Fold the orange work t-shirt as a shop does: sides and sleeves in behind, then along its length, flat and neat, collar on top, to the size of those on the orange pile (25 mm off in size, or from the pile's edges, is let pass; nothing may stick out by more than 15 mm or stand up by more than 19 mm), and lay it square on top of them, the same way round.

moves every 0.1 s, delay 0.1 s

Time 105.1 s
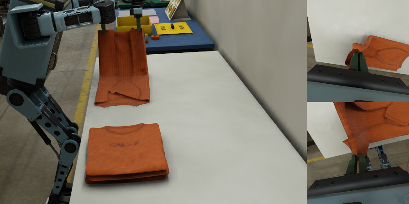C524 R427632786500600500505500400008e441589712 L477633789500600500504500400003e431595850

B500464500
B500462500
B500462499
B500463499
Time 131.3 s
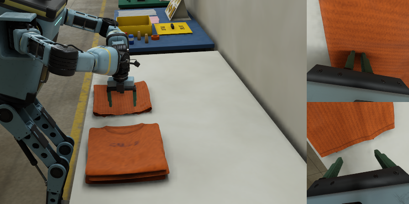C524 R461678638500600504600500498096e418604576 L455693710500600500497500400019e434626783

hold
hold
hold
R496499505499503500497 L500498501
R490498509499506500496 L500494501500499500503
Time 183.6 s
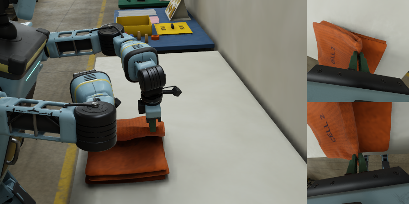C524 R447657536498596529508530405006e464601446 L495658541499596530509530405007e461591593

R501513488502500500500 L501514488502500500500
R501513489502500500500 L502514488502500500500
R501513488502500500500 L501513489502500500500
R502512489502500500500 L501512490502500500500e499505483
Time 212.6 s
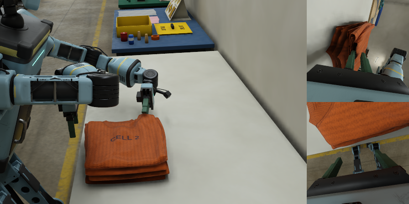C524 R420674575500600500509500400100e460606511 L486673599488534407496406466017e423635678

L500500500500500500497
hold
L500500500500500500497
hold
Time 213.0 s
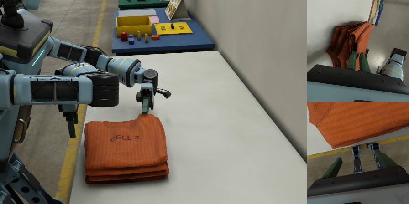C524 R420674575500600500509500400100e460606511 L486673599488534407496406466011e423635678

L500500500500500500497
hold
hold
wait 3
L503500502
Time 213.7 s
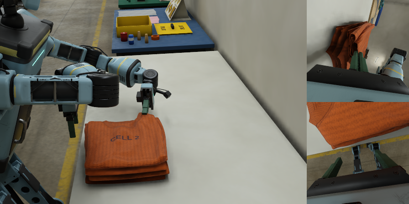C524 R420674575500600500509500400100e460606511 L486673599488534407496406466002e423635678

L506499503
L508498503
L508499503
L507501503
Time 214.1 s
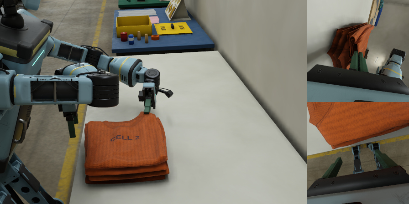C524 R420674575500600500509500400100e460606511 L488672600488534407496406466002e424635677

L506503502
L505503502
L505503502
L505503502
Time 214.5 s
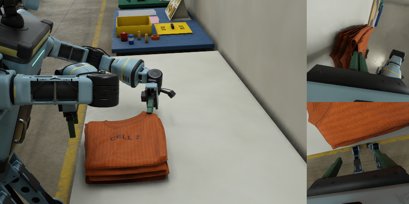C524 R420674575500600500509500400100e460606511 L491674601488534407496406466002e426635675

L505504502
L503502502
hold
hold
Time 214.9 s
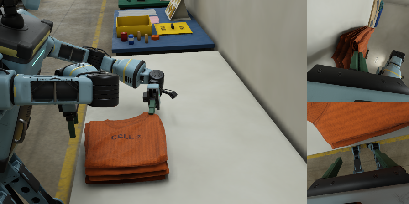C524 R420674575500600500509500400100e460606511 L492675601488534407496406466002e427636673

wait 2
L500498498
L500496496
L499495495
L499496494
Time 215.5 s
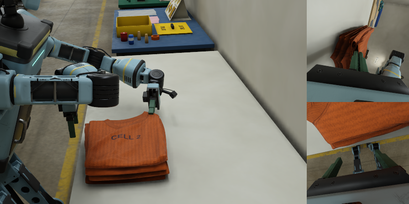C524 R420674575500600500509500400100e460606511 L492674601488534407496406466002e427635673

L500498493
L500500491
L499501490
L499502491
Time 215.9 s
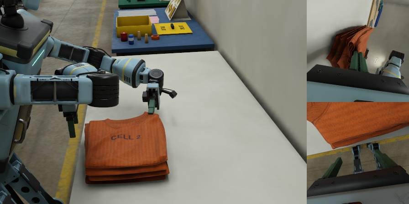C524 R420674575500600500509500400100e460606511 L492673598488534407496406466002e427635673

L500503495
L500505498
L500506499
L499506500
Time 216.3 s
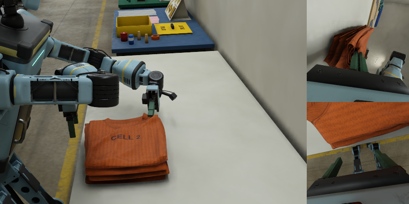C524 R420674575500600500509500400100e460606511 L491674595488534407496406466002e428636672

L499506500
L500506500
hold
hold
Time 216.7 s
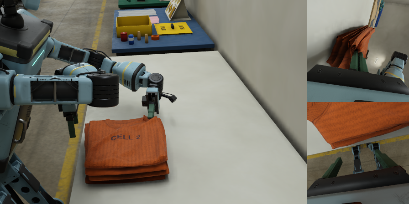C524 R420674575500600500509500400100e460606511 L491677595488534407496406466002e428638671

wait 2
L499500499
L498499499
L497499500
L496500500
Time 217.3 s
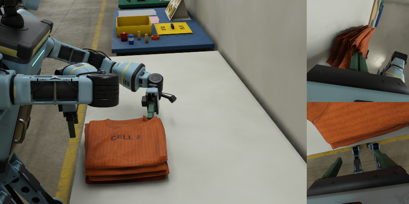C524 R420674575500600500509500400100e460606511 L491676595488534407496406466002e427638671

L495500500
L495500501e497496505
L495500501
L495499500
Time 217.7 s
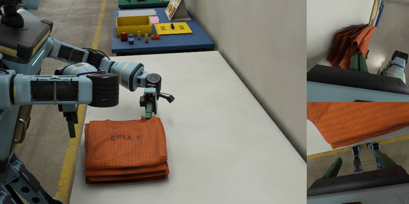C524 R420674575500600500509500400100e460606511 L489676595488534407496406466002e426637673

L494501500
L495500500
L497500500
hold
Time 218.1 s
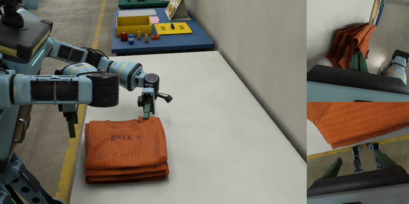C524 R420674575500600500509500400100e460606511 L487676595488534407496406466002e425637675

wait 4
L498500500
L496500500
L495500500
L495500501
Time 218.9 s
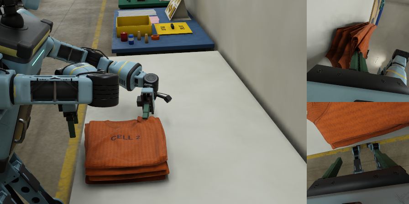C524 R420674575500600500509500400100e460606511 L486676595488534407496406466002e424637675

L494500501
L494500500
L495500500
L495500500
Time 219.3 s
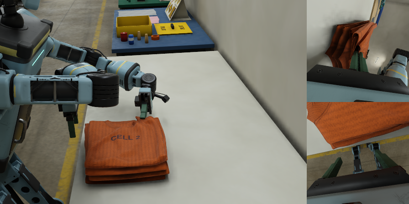C524 R420674575500600500509500400100e460606511 L483676595488534407496406466002e422637677

L495500500
L495500500
hold
hold
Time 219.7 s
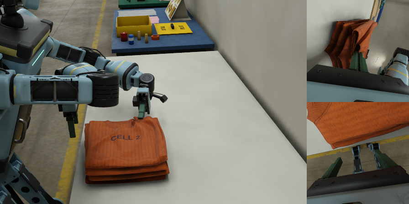C524 R420674575500600500509500400100e460606511 L481676595488534407496406466002e421637678

hold
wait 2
L499497500
L499494500
L500492501
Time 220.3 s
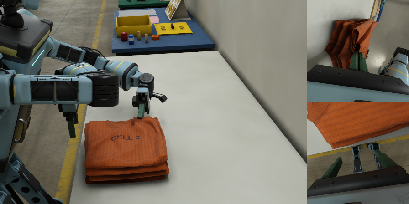C524 R420674575500600500509500400100e460606511 L481676595488534407496406466002e420637679

L500492501
L501491501
L501490501
L502488502
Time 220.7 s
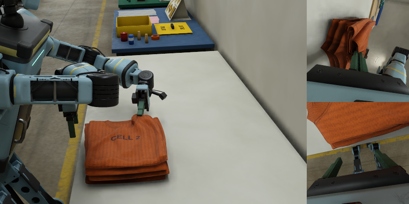C524 R420674575500600500509500400100e460606511 L481672596488534407496406466002e420635680

L502487504
L504488504
L505491504
L508495503
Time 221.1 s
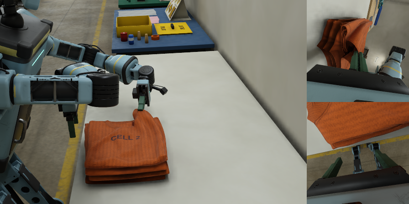C524 R420674575500600500509500400100e460606511 L482667597488534407496406466002e420633681

L511497503
L514499503e511497493
L515500503e512497493
L512501502
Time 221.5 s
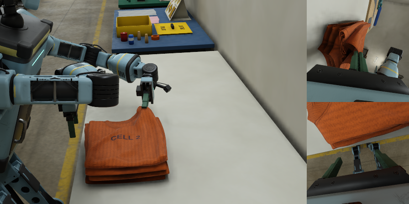C524 R420674575500600500509500400100e460606511 L487666598488534407496406466002e423632679

L509503503
L506506504
L504511504
L503513503
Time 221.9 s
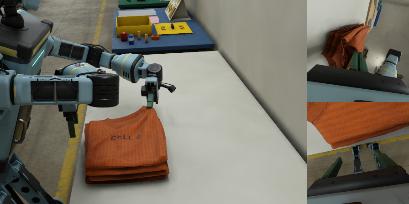C524 R420674575500600500509500400100e460606511 L491667599488534407496406466002e426633676

L502511503
L500510502
L500509502
L500508501
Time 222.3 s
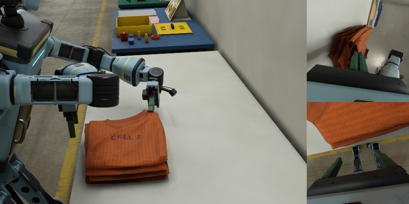C524 R420674575500600500509500400100e460606511 L492672601488534407496406466002e427635674

L501506501
hold
L500501501
hold
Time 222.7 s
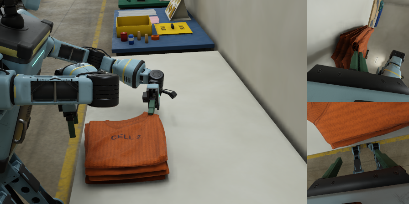C524 R420674575500600500509500400100e460606511 L492674601488534407496406466002e427636673

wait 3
L500500500500500500520
L500501500
hold
hold
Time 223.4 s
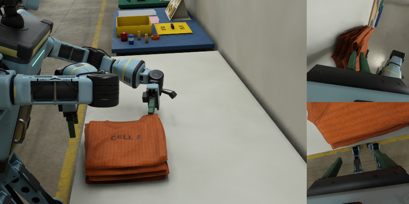C524 R420674575500600500509500400100e460606511 L492675601488534407496406466018e427636674

L500500500
L500500504
L500501508
L499501511
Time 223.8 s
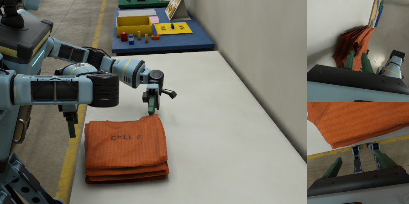C524 R420674575500600500509500400100e460606511 L492675602488534407496406466022e427636674

L499500511
L498497512
L497493513500500500503
L496491513
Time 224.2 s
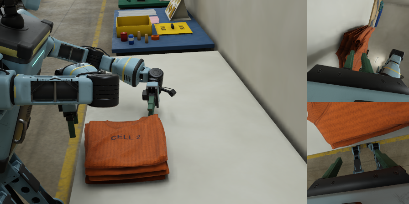C524 R420674575500600500509500400100e460606511 L491674607488534407496406466022e426635675

L497492513
L498495508e499494505
hold
hold
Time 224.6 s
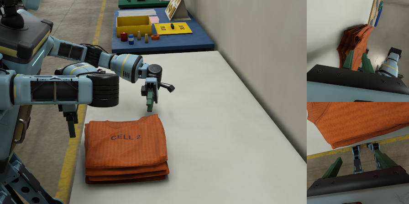C524 R420674575500600500509500400100e460606511 L490671612488534407496406466025e424633678

hold
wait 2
B496500500
B486500500
B472500500
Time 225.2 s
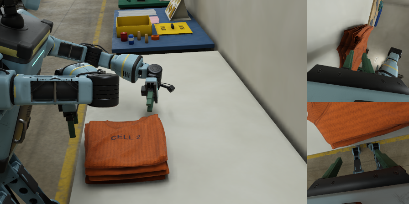C524 R420674575500600500509500400100e460606511 L490672612488534407496406466025e423633678

B458500500
B447500500
B441500500
B441500500
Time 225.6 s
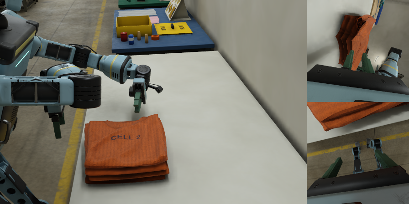C524 R403674575500600500509500400100e443606510 L474672611488534407496406466025e407633678

B444500500
B452500500
B463500500
B477500500
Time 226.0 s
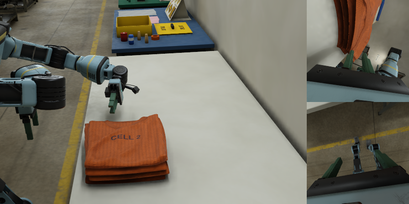C524 R379674574500600500509500400100e419606510 L449671610488534407496406466025e383633677

hold
hold
R504501500500499500496 B500500500
R507500500497495496500 L500500499
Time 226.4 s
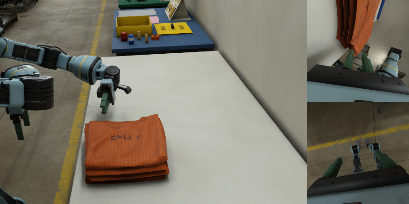C524 R373674574500600500509500400100e413606509 L443671610488534407496406466025e377633677

R509499501495490492491 L496498498500499500500
R512500502494488491500 L497499499500498500500
R516501502493488491496 L499501499500498500500
R516500501493488490500 L499500498
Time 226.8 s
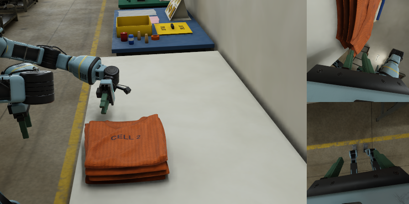C524 R377674574509599494520493402091e412603514 L442671609489534407496406466025e376633677

R515500501494488490496 L498500499500499500500
R514500501494488490500 L498500499500498500500
R515499502494488491496 L498500498
R516499502494488491500 L498500498500499500500
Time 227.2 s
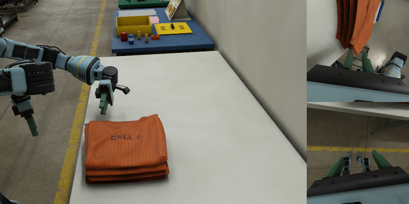C524 R383674574525596487536479409083e411598520 L442671608491534406497406466025e374633679

R515500502494488491496 L498500498500498500500
R515499503493488490500
R514499503493488490496e495496512 L499499499500499500500
R515499503494488490500e497504507 L499499498500499500500
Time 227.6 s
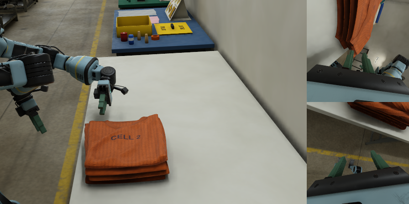C524 R390673575540590484547464419075e409594526 L441671608493534406498406466025e373633680

R515499502494488491496e499510503 L498500498500498500500
R515499503494488491500e499510503 L498500498
R514499503494487490496e499510502 L498500499500499500500
R514498504494487490500e498509502 L498500499500499500500
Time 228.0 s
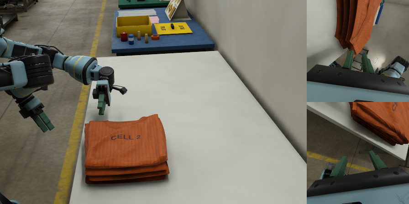C524 R397673576554582484555450433067e408597528 L440671607495534406498406466025e371633681

R514498504494488490496e499508501 L498500498500498500500
R515499504494488490500e499509501 L498500498
R514499503494488491496e500508500 L498500499500499500500
R514498503494488491500e500507499 L499499499500498500500
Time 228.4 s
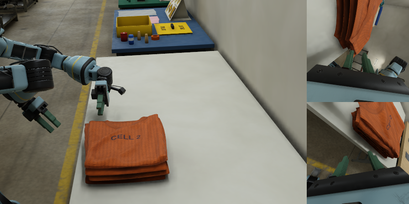C524 R403672577568572488558436449059e408601529 L439671606497534406499406466025e370633682

R514499504494488490496e500506499 L498500498
R514498504494488490500e499500501 L498499498500499500500
R513498505493488491496e500500501 L498501498500499500500
R514498505493488491500e501502498 L499501498500498500500
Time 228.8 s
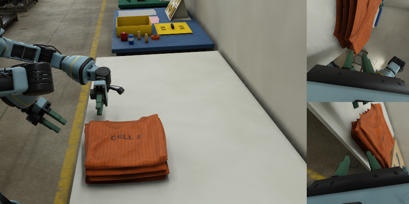C524 R409672579579561494556424467051e408602528 L439671606499534406500406466025e369633683

R514499504494488490496e502504496 L498500499
R513498504494487490500e501498498 L498498499500499500500
R512499504494487491496e501498498 L498500498500499500500
R513498505494488491500e502501495 L499500498500498500500
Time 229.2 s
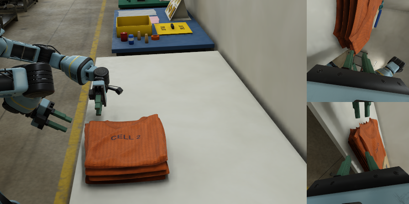C524 R415671580587549504549414485043e408603528 L438671605501534406501406466025e367633684

R513499505494488491496e503504493 L498501499
R513498505494488490500e503504492 L498500498500499500500
R512498504494488491500e503503492 L499499498500499500500
R507499503496493495500e502501494
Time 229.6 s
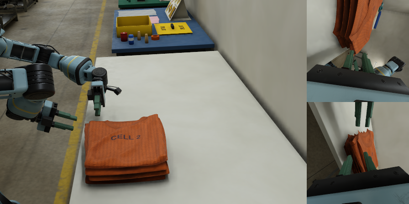C524 R421670582591538516538408502035e409604525 L437671604503534406501406466025e366633685

hold
hold
L499501500
R501500499
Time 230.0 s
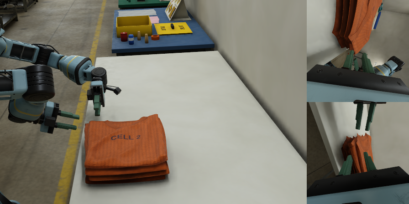C524 R422670583592535520534406508035e409604523 L437671604503534406502406466025e366632685

R506498500501501499500e502506494
R512496501501503499500e503510490
R515496501500505500500e502507493
R515496502500505500500
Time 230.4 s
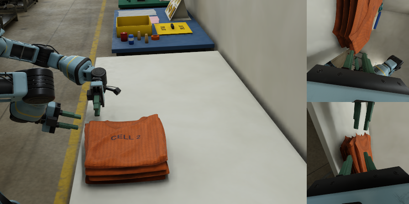C524 R425669583592534518534406506035e410606521 L437671604503534406502406466025e366632685

R514498502500503500500
R513500502500502500500
R509502501
R504504501e500509496
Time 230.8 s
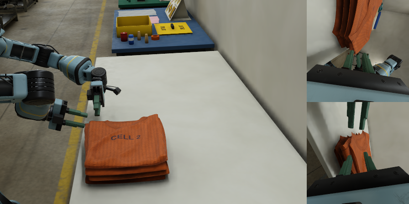C524 R431668584593534513534406505035e410607520 L437671604503534406502406466025e366632685

R501504500e500512494
R501503500e500510495
R503502500
R505501501
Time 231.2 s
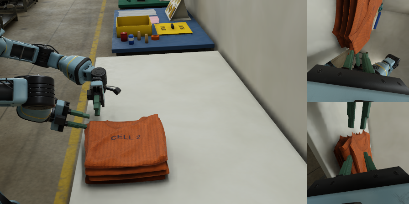C524 R432670584593534513534406504035e410610518 L437671604503534406502406466025e366632685

R506500501
R506500501
R506500501
R505500501
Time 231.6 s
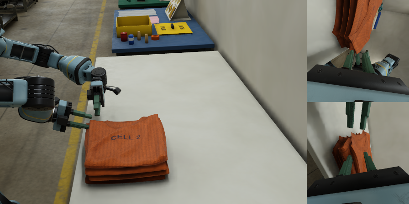C524 R435670584593534513534406505035e410611518 L437671604503534406502406466025e366632685

hold
hold
hold
R500498500
R501495500
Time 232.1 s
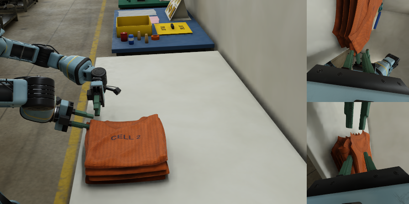C524 R436670584593534513534406504035e411610517 L437671604503534406502406466025e366632685

R503495500
R505498501
R504499501
hold
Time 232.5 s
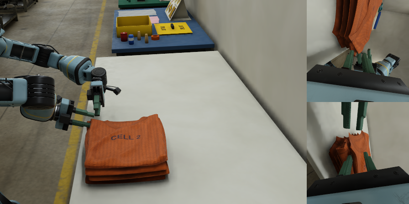C524 R437668584593534513534406505035e411609517 L437671604503534406502406466025e366632685

hold
R500500500500500500497
hold
R500500500500500500497
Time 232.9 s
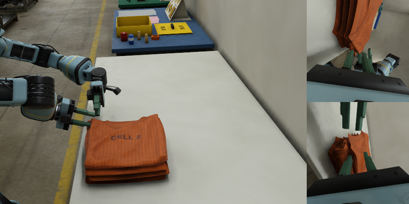C524 R437668584593534513534406505032e411609517 L437671604503534406502406466025e366632685

hold
R500500500500500499497
hold
R500501500500500500497
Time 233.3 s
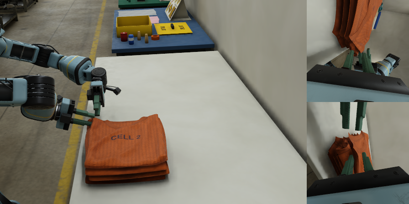C524 R438668584593534513534406505026e411609517 L437671604503534406502406466025e366632685

hold
R500500500500501500497
hold
R500500500500500500497
